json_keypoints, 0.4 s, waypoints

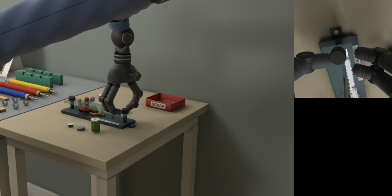R 703 -232 51, 0 0 -100, -99 11 0, 34, tips 0 -30 159, 15 27 160, -15 26 160. Base. Camera -244 -1187 506, 72 64 -29, 67 -74 2
{"arm": {"points": [703.0, -232.7, 171.0, 729.7, -235.6, 51.0, 676.0, -229.4, 51.0], "thumb": [0.0, -30.0, 159.1], "index": [15.2, 26.8, 160.4], "middle": [-15.2, 26.5, 160.4]}, "base": [0.0, 0.0, 0.000]}

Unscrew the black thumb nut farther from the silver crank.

{"arm": {"points": [683.6, -216.8, 170.5, 703.6, -218.6, 50.4, 662.9, -214.2, 50.6], "thumb": [0.0, -27.6, 158.3], "index": [15.2, 27.5, 160.3], "middle": [-15.2, 27.2, 160.3]}, "base": [0.0, 0.0, -0.001]}
